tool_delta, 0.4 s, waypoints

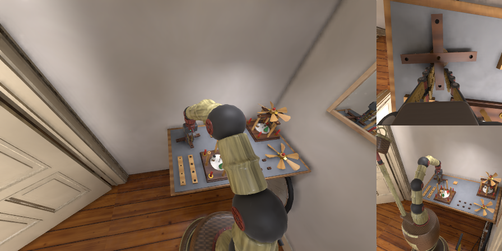R 15 778 583, 0 100 0, 95 0 32, 26. Base. Camera 825, 0 72 69, 100 0 0

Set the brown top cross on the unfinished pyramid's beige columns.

R500500499500500500474 B500500500
